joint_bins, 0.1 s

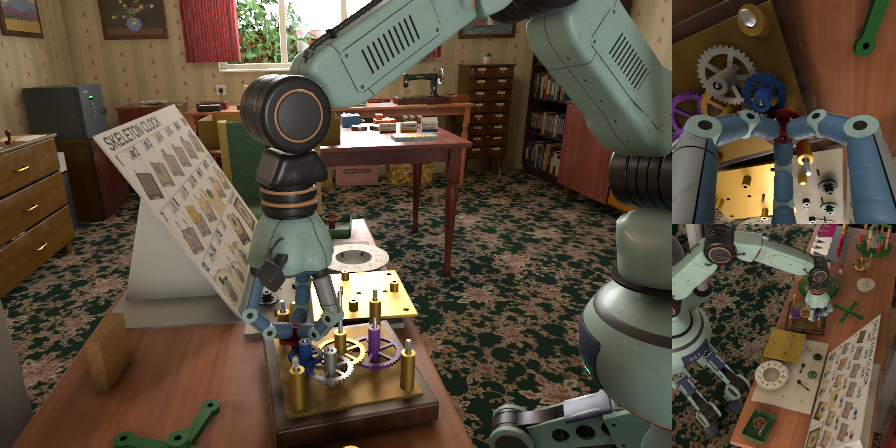R joints -43 31 81 -9 59 64, 407 383 58, 0 1 -100, 95 -30 0, 8, tips 0 -13 132, 10 5 132, -10 5 132. Torso joints 143. Base. Camera 200 816 360, 32 -89 -33, -94 -33 -2

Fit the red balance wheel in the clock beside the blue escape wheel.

128 128 128 128 128 128 24 128 126 128 130 130 128 126 130 128 128 128 128 128
